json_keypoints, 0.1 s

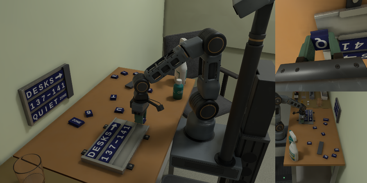R 339 124 49, 1 0 -100, 9 100 0, 33. Base. Camera 111 970 690, 24 -84 -49, -96 -27 0
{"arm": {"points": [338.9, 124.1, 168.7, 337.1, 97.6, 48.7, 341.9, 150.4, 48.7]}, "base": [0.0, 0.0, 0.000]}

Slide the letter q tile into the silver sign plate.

{"arm": {"points": [332.2, 142.0, 161.6, 329.6, 121.2, 41.4, 334.1, 164.6, 41.7]}, "base": [0.1, 0.0, 0.000]}
